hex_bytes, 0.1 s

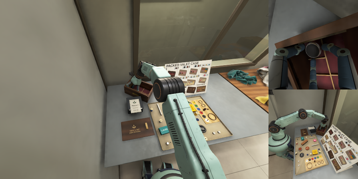R -22 627 559, -37 93 -7, 90 38 19, 53, tips 0 -35 146, 31 17 146, -29 17 146. Base. Camera 665, 0 75 66, 100 0 0

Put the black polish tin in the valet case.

8007DD7AB8008008009E0800800800800800800800800800800800800
